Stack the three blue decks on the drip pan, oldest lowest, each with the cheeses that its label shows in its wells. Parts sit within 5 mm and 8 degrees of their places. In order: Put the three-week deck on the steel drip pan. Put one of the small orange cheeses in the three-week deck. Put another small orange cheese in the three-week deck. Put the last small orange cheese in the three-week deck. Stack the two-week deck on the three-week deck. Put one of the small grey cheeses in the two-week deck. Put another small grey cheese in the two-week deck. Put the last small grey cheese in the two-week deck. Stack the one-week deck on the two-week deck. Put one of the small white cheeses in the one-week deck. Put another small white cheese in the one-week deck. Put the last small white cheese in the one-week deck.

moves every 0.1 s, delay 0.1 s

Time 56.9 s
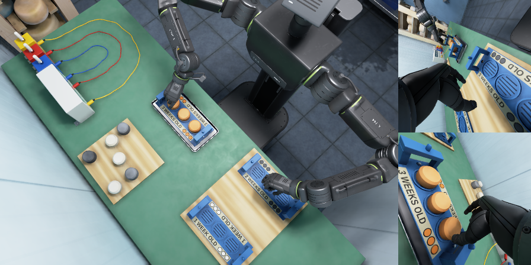C574 R475754352480598509459499409035t513507605i513573605m506537562r492534555l482532550e471687439 L567748260469591472567500426030t513490604i513432605m506464562r491466556l482467550e661704283

R542493470499484507500e498488457 L511500495
R549491465499481508500t500499500i500499500e500487449 L514500493498500502500
R553490462498480509500t500504500i500495500r500500499l500500499e504489442 L516500491497500503500
R555490462498479509500t500501500i500499500r499500500l500501500e507487442 L519500489497501504500
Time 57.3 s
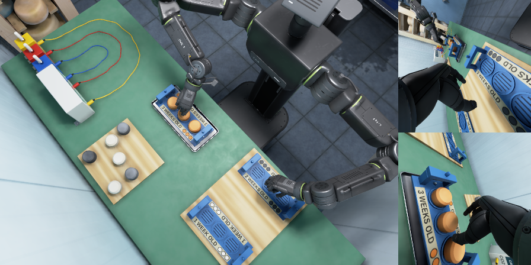C574 R487751341470595503476496403032t512508605i513569605m506537562r492534555l482532550e470684426 L570748258468590470567500426030t513490604i513432605m506464562r491466556l482467550e664705285

R556490462498479509500t500503500i500496500e512489439 L522500488496500504500
R556491462498479509500t500500499i500502500l500500501e516489440 L524500487496500504500
R555493461498479508500t500500499e520491441 L525501486495500505500
R555496461498479509500t500499500r501500500 L526501486495501505500
